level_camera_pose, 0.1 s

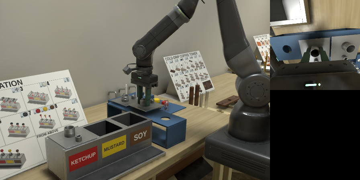R 40 375 1129, 0 100 0, -68 0 73, 32. Base. Camera 503, 0 28 96, 100 -1 0
R510594532500600500432500573032 B500500500

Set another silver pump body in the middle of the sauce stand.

R510583532500600500432500573000
